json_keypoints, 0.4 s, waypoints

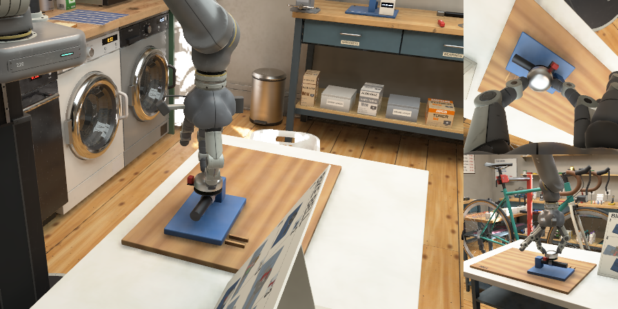R 620 70 985, 0 0 -100, -76 65 0, 45, tips 0 -36 176, 30 124 157, 0 32 179, -30 124 158. Camera 1243 -713 1478, -53 74 -42, 80 60 4
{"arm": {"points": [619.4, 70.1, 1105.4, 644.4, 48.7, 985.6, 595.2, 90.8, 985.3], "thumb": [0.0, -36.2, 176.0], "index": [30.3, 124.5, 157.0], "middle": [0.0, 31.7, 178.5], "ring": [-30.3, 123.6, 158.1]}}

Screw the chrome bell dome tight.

{"arm": {"points": [619.8, 69.9, 1103.4, 618.7, 45.9, 983.4, 620.8, 93.6, 983.4], "thumb": [0.0, -29.3, 175.0], "index": [30.3, 117.7, 162.3], "middle": [0.0, 24.5, 176.3], "ring": [-30.3, 122.1, 159.6]}}
